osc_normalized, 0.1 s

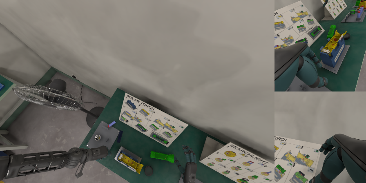R 165 -240 1026, 72 26 -64, 69 -31 65, 80, tips 15 -1 124, 21 94 125, 4 95 125, -12 95 122. L 92 194 906, -21 -14 -97, -49 87 -2, 18, tips 15 -23 125, 15 -69 126, 6 -43 74, -10 -40 66. Base. Head 6 69. Camera 216 6 1790, 36 4 -93, 10 -99 0

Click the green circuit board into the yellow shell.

[0.000, 0.000, 0.000, 0.000, 0.000, 0.000, -0.67, 0.000, 0.000, 0.000, 0.000, 0.000, 0.000, 0.000, 0.000, 0.000, 0.000, 0.000, 0.000, 0.020, 0.036, -0.020, -0.018, 0.032, -0.091, 0.74, -0.003, -0.008, -0.001, -0.002, -0.007, 0.000, 0.000, 0.002, 0.006, 0.000, 0.000, 0.000, 0.000, 0.000, 0.000, 0.000, 0.000]
